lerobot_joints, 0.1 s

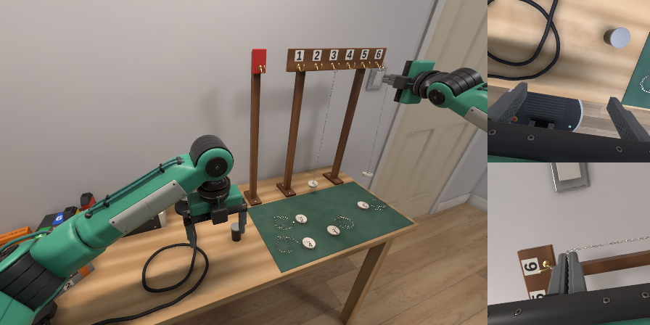R joints -18 96 37 86 64 -24 -62, 657 -721 431, 98 -22 -3, -3 1 -100, 2. L joints 77 1 -65 96 78 -115 89, 492 -97 132, 0 0 -100, 0 -100 0, 110. Torso joints 434. Camera 140 -35 528, 82 -30 -49, -34 -94 0
{"right_j1.pos": -18.0, "right_j2.pos": 95.9, "right_j3.pos": 37.1, "right_j4.pos": 85.5, "right_j5.pos": 64.3, "right_j6.pos": -23.6, "right_j7.pos": -61.6, "right_grip.pos": 2, "left_j1.pos": 76.8, "left_j2.pos": 1.3, "left_j3.pos": -64.9, "left_j4.pos": 95.7, "left_j5.pos": 78.0, "left_j6.pos": -115.4, "left_j7.pos": 88.8, "left_grip.pos": 100, "t1.pos": 433.9}

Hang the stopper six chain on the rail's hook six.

{"right_j1.pos": -18.3, "right_j2.pos": 95.9, "right_j3.pos": 36.9, "right_j4.pos": 85.5, "right_j5.pos": 63.9, "right_j6.pos": -23.2, "right_j7.pos": -61.2, "right_grip.pos": 4, "left_j1.pos": 76.8, "left_j2.pos": 1.3, "left_j3.pos": -64.9, "left_j4.pos": 95.7, "left_j5.pos": 78.0, "left_j6.pos": -115.4, "left_j7.pos": 88.8, "left_grip.pos": 100, "t1.pos": 434.0}
